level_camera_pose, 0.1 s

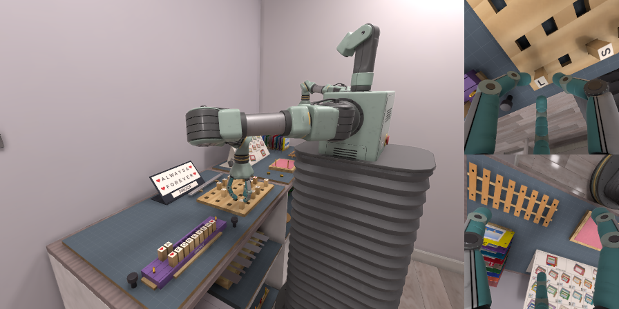R 514 213 1547, 0 100 0, -64 0 -76, 142, tips 0 -82 147, 71 41 147, -71 41 147. L 32 409 788, 0 100 0, 52 0 86, 36, tips 0 26 147, 23 -13 146, -23 -13 147. Base. Camera 492, -1 28 96, 100 2 0
R628553637500600500436500424142t500500500i500500500m500500500 L508602447500600500552500586036t500500500i500500500m500500500 B500500500

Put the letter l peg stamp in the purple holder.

L508605447500600500552500585029t500496500i496501500m504502500
